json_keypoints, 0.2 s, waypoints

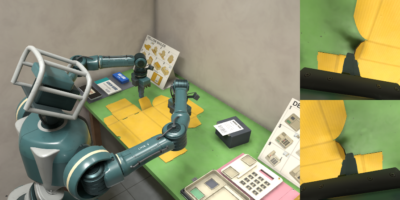R 575 -84 888, 0 0 -100, -5 -100 0, 0. L 590 215 888, 0 -1 -100, -6 -100 1, 0. Base. Camera -251 -874 1816, 52 63 -57, 77 -64 0
{"right": {"points": [575.6, -84.9, 1007.9, 575.7, -74.3, 887.9, 574.6, -94.3, 887.8]}, "left": {"points": [589.9, 216.1, 1007.8, 589.9, 205.4, 887.9, 591.0, 225.3, 887.7]}, "base": [0.0, 0.0, 0.000]}

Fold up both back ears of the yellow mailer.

{"right": {"points": [577.7, -56.5, 1007.8, 578.7, -24.7, 891.6, 577.6, -44.7, 887.9]}, "left": {"points": [588.4, 186.1, 1006.4, 587.6, 154.6, 890.2, 588.6, 174.3, 886.6]}, "base": [-0.5, 0.2, 0.000]}
